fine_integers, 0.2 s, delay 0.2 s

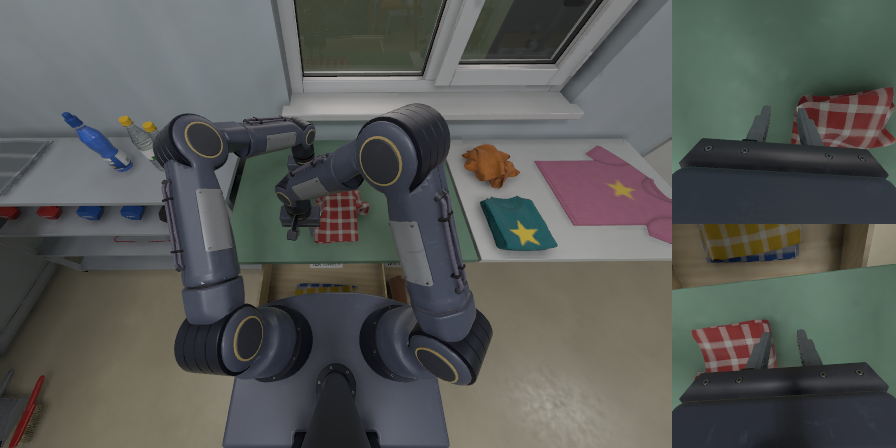R 380 102 833, 0 0 -100, 1 100 0, 36. L 581 103 833, 0 0 -100, 0 -100 0, 36. Base. Head 0 60. Camera 40 1 1481, 50 0 -87, 0 -100 0
37969,10185,83307,-79,-31400,23,3614,58106,10270,83314,31399,-30,-16,3621,0,0,0,3,10504

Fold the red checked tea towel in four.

37944,9675,83334,329,-31387,40,4014,58100,10227,83319,31391,244,-33,4022,-18,-1,0,3,10501
